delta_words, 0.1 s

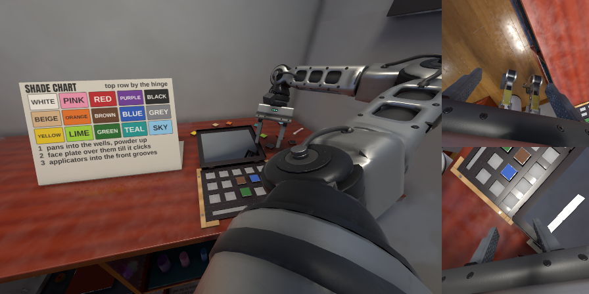R 162 273 430, -16 93 -34, -91 0 42, 60. L -422 97 -16, 0 100 0, 50 0 87, 110. Base. Head -60 34. Camera 351, 0 57 82, 100 0 0

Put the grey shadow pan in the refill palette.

R right 24 down 5 away 45 tipaway 1 cw 10 tipright 1 L right 0 B500500500 E501500
